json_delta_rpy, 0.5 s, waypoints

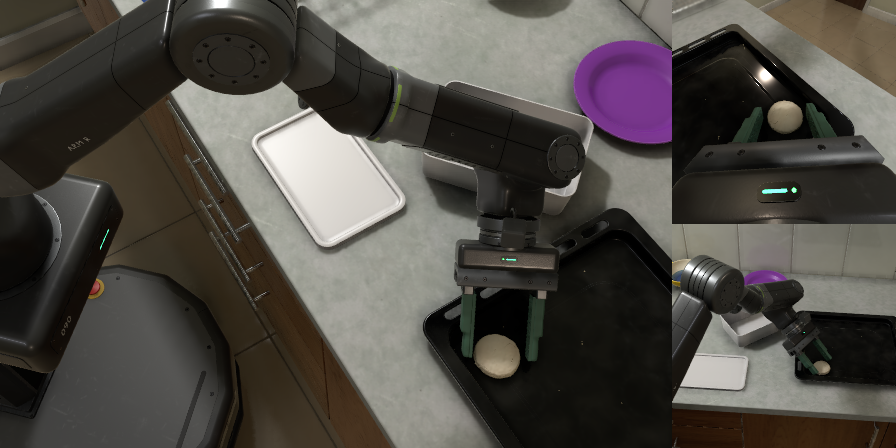R 709 0 22, 14 -80 -59, -99 -17 0, 62. Camera 621 -357 901, -13 47 -87, 97 24 -2

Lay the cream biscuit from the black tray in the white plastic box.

{"arm": {"position": {"x": -0.2, "y": 0.6, "z": -0.7}, "grip": 0.53}}
